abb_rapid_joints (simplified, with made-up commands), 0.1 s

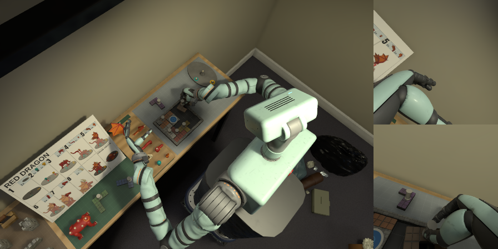R joints 43 39 -48 112 47 -91 117, 506 -88 71, 10 37 -92, 96 -28 0, 3, tips 12 28 105, 13 50 106, 6 37 53. L joints 5 39 0 125 67 -25 86, 479 207 266, 37 -92 12, -93 -37 2, 81, tips 13 10 103, 18 -89 104, 3 -89 105. Torso joints 255. Base. Camera 88 426 1265, 24 -33 -91, -72 -69 6
T_ROB_R: MoveAbsJ [43.2,39.0,-48.1,112.4,46.8,-91.3,117.3], v10, fine, tool0;
T_ROB_R: g_MoveTo 2.9;
T_ROB_R: Set_thumb [12.4,28.1,104.6];
T_ROB_R: Set_index [13.1,50.1,105.6];
T_ROB_R: Set_middle [5.8,37.2,53.4];
T_ROB_L: MoveAbsJ [5.0,38.6,-0.2,125.3,66.8,-25.0,86.1], v10, fine, tool0;
T_ROB_L: g_MoveTo 80.6;
T_ROB_L: Set_thumb [12.7,10.3,103.3];
T_ROB_L: Set_index [17.8,-89.0,104.3];
T_ROB_L: Set_middle [3.4,-89.5,105.3];
Set_torso [255.2];
Set_base [0.0,0.0,0.0];

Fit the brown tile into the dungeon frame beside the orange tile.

T_ROB_R: MoveAbsJ [44.1,29.6,-47.9,107.6,43.4,-104.7,130.5], v400, fine, tool0;
T_ROB_R: g_MoveTo 0.0;
T_ROB_R: Set_thumb [13.4,36.3,101.6];
T_ROB_R: Set_index [14.2,42.4,103.3];
T_ROB_R: Set_middle [5.7,37.2,53.3];
T_ROB_L: MoveAbsJ [5.0,38.6,-0.2,125.4,66.7,-25.0,86.1], v10, fine, tool0;
